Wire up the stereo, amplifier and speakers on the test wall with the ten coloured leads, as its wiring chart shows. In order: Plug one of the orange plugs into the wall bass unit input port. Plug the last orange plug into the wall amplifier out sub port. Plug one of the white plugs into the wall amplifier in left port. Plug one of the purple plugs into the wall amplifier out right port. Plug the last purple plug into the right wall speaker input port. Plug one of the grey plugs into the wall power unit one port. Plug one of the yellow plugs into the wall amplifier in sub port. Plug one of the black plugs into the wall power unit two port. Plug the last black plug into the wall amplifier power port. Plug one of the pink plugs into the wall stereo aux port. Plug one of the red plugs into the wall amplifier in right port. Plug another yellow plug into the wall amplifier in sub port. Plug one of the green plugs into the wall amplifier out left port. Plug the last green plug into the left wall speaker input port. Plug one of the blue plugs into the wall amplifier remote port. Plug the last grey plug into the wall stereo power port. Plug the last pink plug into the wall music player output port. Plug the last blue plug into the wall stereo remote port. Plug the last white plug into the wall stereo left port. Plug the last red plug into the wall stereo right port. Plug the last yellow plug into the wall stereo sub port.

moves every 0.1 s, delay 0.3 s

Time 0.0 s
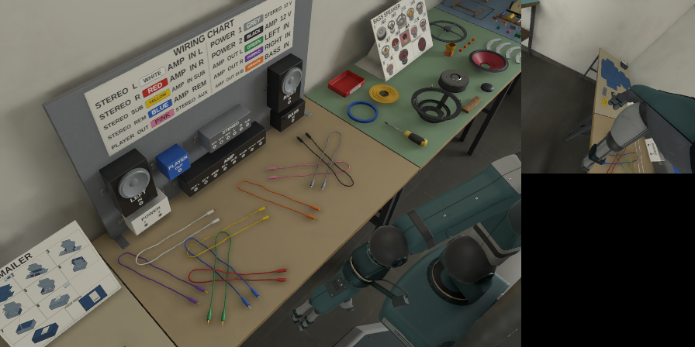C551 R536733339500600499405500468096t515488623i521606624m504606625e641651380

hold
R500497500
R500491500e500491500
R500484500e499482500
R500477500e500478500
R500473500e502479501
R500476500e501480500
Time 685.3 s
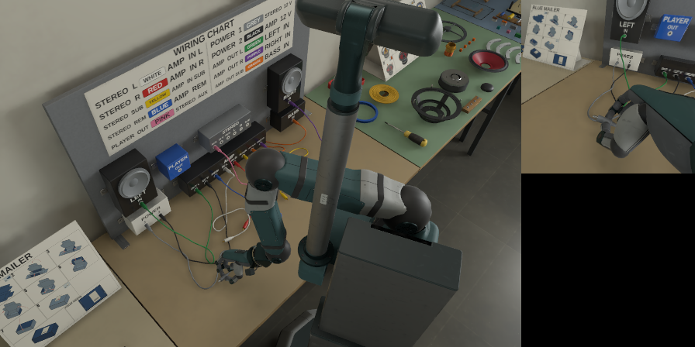C551 R471821406461583461431502573001t518535606i519556608m507545563e505691409

R509477545488522495500t500506497i501494497
R510475549488524496500t500507496i501493496
R511473551488525496500t500508496i501492496
R511473552488526496500t501509495i502491495
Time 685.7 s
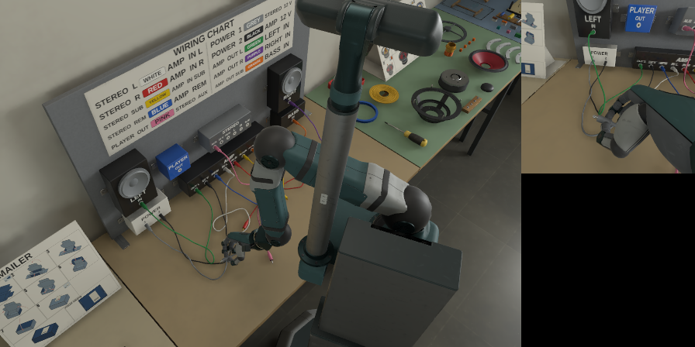C551 R474814420456580460451516586001t518535606i519556608m507545563e510681418

R512473553487526496500t501510495i502490494
R512472553488526497500t501511495
R512472553488526497500t501512494i501489493
R512472554488526497500i502489494
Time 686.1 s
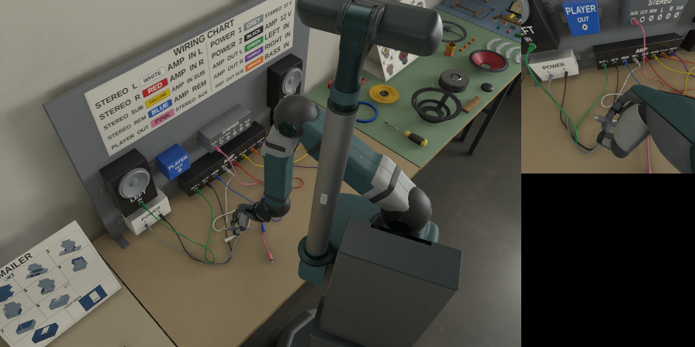C551 R478802441446575463487535593000t518535606i519556608m507545563e522667428

R512472555489526498500
R512471555489526498500
R511471555489526498500
R507476554490523498500t505512494
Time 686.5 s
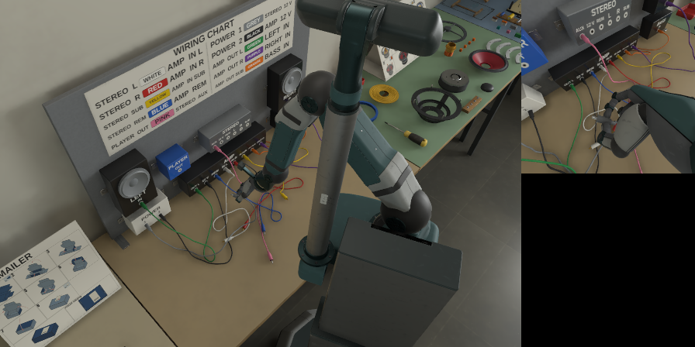C551 R482790463436572473524552582000t517535606i525554607m507545563e535656434

R501485551492519498500
R490500543495512499500
R481514534498505499500t505512493i495490493
R478518527
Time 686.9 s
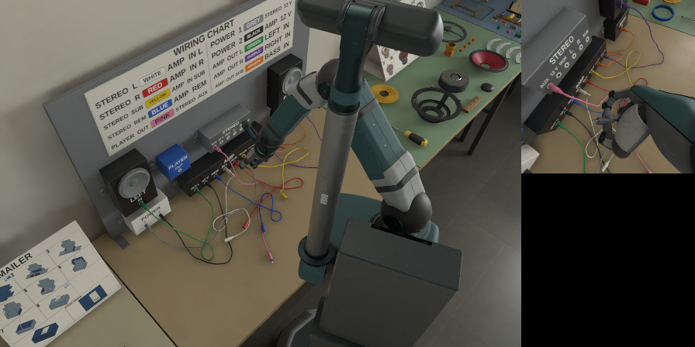C551 R485778487430570487552563558000t516536606i526553607m507545563e544652438

R480515522
R483510518t504512493i500490493
R486506515
R490503511
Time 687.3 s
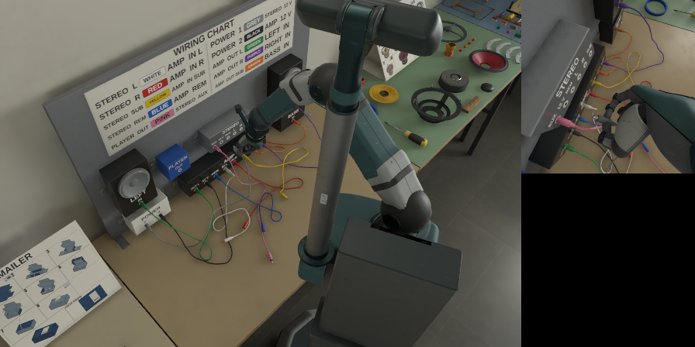C551 R478782503430571491560564548000t517535606i521555608m507545563e540662446

R494502507
R497501504
R498500501
hold
